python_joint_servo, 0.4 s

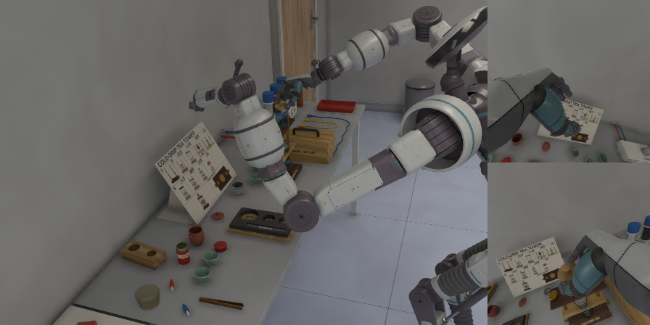R joints 143 30 -118 102 58 -26 123, 826 107 356, 6 73 -68, 100 -9 -1, 33, tips 22 22 153, 22 94 155, 9 56 79. L joints 74 44 17 103 49 -96 61, 752 537 515, 54 -57 -62, -73 -68 0, 68, tips 22 -14 154, 34 -103 155, 9 -102 155. Torso joints 416. Base. Camera -613 1602 1189, 67 -58 -47, -68 -72 -8
right.servo_j([2.502, 0.523, -2.059, 1.772, 1.010, -0.455, 2.138])
right.gripper.move(0.033)
right.move_thumb(0.022, 0.022, 0.153)
right.move_index(0.022, 0.094, 0.155)
right.move_middle(0.009, 0.056, 0.079)
left.servo_j([1.294, 0.768, 0.289, 1.805, 0.853, -1.677, 1.070])
left.gripper.move(0.068)
left.move_thumb(0.022, -0.014, 0.154)
left.move_index(0.034, -0.103, 0.155)
left.move_middle(0.009, -0.102, 0.155)
torso.move(0.416)
base.move(0.000, 0.000, 0.000)

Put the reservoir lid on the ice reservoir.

right.servo_j([2.461, 0.526, -2.038, 1.773, 0.952, -0.469, 2.165])
right.gripper.move(0.018)
right.move_thumb(0.023, 0.036, 0.151)
right.move_index(0.023, 0.080, 0.152)
left.servo_j([1.295, 0.768, 0.290, 1.804, 0.854, -1.677, 1.069])
left.gripper.move(0.069)
left.move_thumb(0.023, -0.013, 0.154)
left.move_index(0.034, -0.102, 0.155)
left.move_middle(0.008, -0.102, 0.155)
